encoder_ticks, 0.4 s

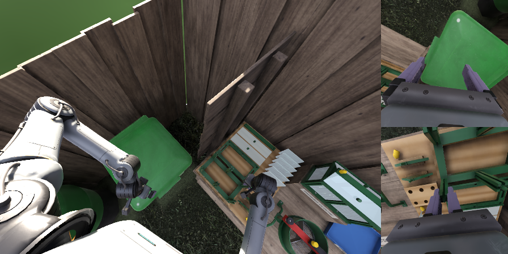R joints -7 0 0 92 -2 -85 21, 387 -242 143, 0 0 -100, 31 95 0, 19. L joints 51 57 -120 136 -49 -58 152, 110 230 235, 0 0 -100, 0 100 0, 94. Torso joints 760. Base. Camera 211 28 1019, 35 19 -92, 48 -88 0
1968,2050,2043,3098,2026,1077,2283,19,2630,2697,677,3592,1489,1391,3777,94,760,0,0,2048

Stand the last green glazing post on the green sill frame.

1973,2052,2039,3077,2028,1092,2285,34,2630,2698,677,3592,1489,1391,3777,94,760,0,0,2048
